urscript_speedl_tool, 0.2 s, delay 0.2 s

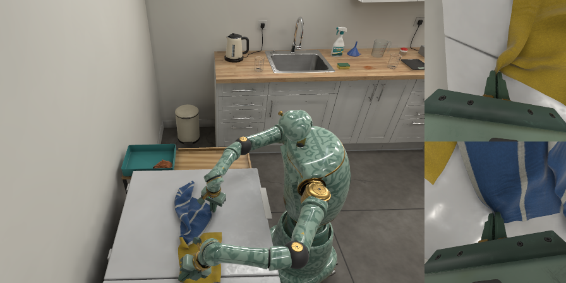R -10 1161 953, -2 100 1, -87 -2 49, 2. L -131 1131 594, -58 82 -1, 82 58 3, 2. Base. Camera 1238, -1 61 79, 100 1 0

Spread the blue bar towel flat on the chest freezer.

speedl(in_tool([0.000, 0.004, -0.023, 0.00, 0.00, 0.00]), a=5) # right
rq_move(252) # right
speedl(in_tool([0.000, 0.000, 0.000, 0.00, 0.00, 0.00]), a=5) # left
rq_move(252) # left
set_base([0.000, 0.000, 0.00])
